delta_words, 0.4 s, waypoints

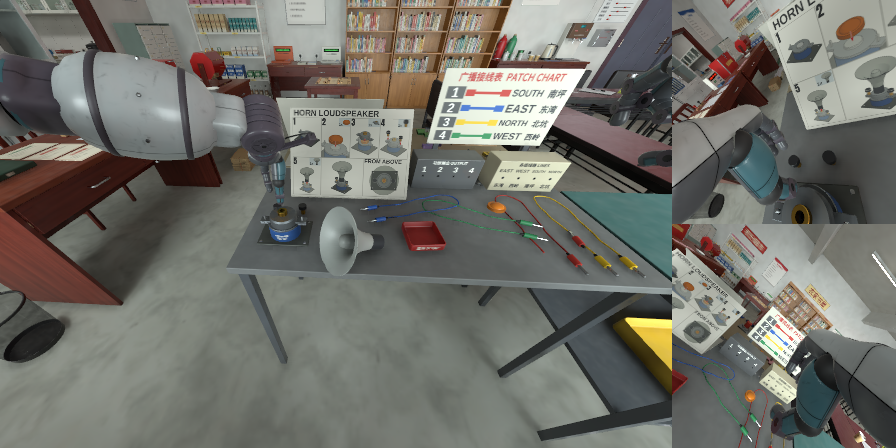R 461 129 348, 18 91 38, 1 -39 92, 40, tips 22 17 145, 22 99 147, 9 54 93. L -175 366 561, -1 100 -1, 40 0 -91, 52, tips 21 -22 153, 30 -95 154, 5 -95 154. Base. Camera 1273, 0 66 75, 100 0 0

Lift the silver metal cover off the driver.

R down 1 away 1 tipaway 0 open 1t499500500i500501500m500500500 L right 23 up 15 near 62 tipnear 1 cw 19 tipright 1 open 31t500516500i500485500m500485500 B500500500
